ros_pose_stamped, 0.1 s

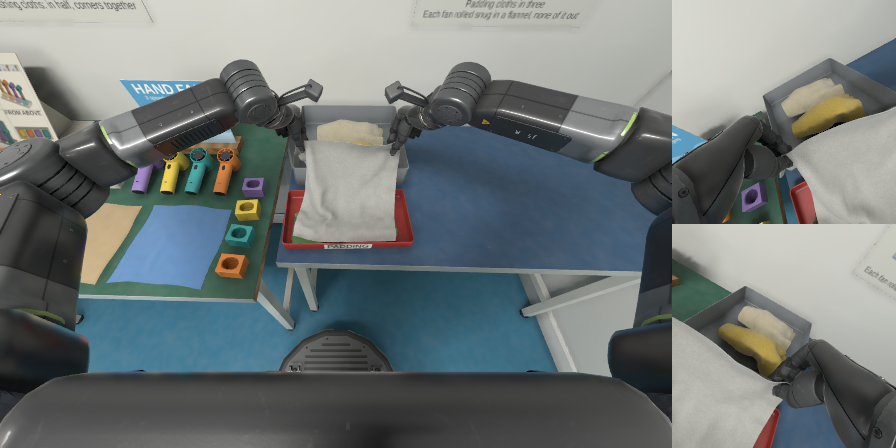R 571 -146 979, 0 21 -98, 100 0 0, 0, tips 16 36 126, 24 48 125, 7 49 127, -10 43 56, -22 42 51. L 572 86 981, 0 -21 -98, -100 0 0, 0, tips 15 -44 125, 25 -48 125, 6 -49 125, -10 -43 56, -22 -42 51. Base. Head 0 55. Camera 82 0 1378, 54 0 -84, 0 -100 0
right_pose: {position: {x: 0.5707, y: -0.1456, z: 0.9793}, orientation: {x: -0.704, y: -0.702, z: -0.075, w: 0.074}}
right_gripper: {position: 0.0000}
right_thumb: {thumb_x: 0.0159, thumb_y: 0.0360, thumb_z: 0.1255}
right_index: {index_x: 0.0241, index_y: 0.0485, index_z: 0.1247}
right_middle: {middle_x: 0.0069, middle_y: 0.0490, middle_z: 0.1265}
right_ring: {ring_x: -0.0105, ring_y: 0.0426, ring_z: 0.0559}
right_little: {little_x: -0.0219, little_y: 0.0415, little_z: 0.0509}
left_pose: {position: {x: 0.5715, y: 0.0864, z: 0.9813}, orientation: {x: 0.704, y: -0.703, z: 0.072, w: 0.074}}
left_gripper: {position: 0.0000}
left_thumb: {thumb_x: 0.0147, thumb_y: -0.0437, thumb_z: 0.1247}
left_index: {index_x: 0.0252, index_y: -0.0485, index_z: 0.1252}
left_middle: {middle_x: 0.0063, middle_y: -0.0493, middle_z: 0.1250}
left_ring: {ring_x: -0.0104, ring_y: -0.0429, ring_z: 0.0558}
left_little: {little_x: -0.0220, little_y: -0.0418, little_z: 0.0509}
base: {forward: 0.0000, left: 0.0000, turn_left: 0.000}
head: {pan: 0.001, tilt: 0.961}

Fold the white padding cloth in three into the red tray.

right_pose: {position: {x: 0.5739, y: -0.1461, z: 0.9753}, orientation: {x: -0.704, y: -0.702, z: -0.076, w: 0.074}}
right_thumb: {thumb_x: 0.0202, thumb_y: 0.0789, thumb_z: 0.1025}
right_index: {index_x: 0.0179, index_y: 0.0316, index_z: 0.1154}
right_middle: {middle_x: 0.0034, middle_y: 0.0289, middle_z: 0.1125}
right_ring: {ring_x: -0.0107, ring_y: 0.0426, ring_z: 0.0561}
right_little: {little_x: -0.0215, little_y: 0.0415, little_z: 0.0509}
left_pose: {position: {x: 0.5747, y: 0.0863, z: 0.9771}, orientation: {x: 0.704, y: -0.703, z: 0.073, w: 0.073}}
left_thumb: {thumb_x: 0.0206, thumb_y: -0.0832, thumb_z: 0.1020}
left_index: {index_x: 0.0172, index_y: -0.0306, index_z: 0.1163}
left_middle: {middle_x: 0.0043, middle_y: -0.0319, middle_z: 0.1136}
left_ring: {ring_x: -0.0106, ring_y: -0.0426, ring_z: 0.0558}
left_little: {little_x: -0.0215, little_y: -0.0417, little_z: 0.0511}
base: {forward: 0.0000, left: -0.0002, turn_left: 0.000}
head: {pan: 0.001, tilt: 0.959}
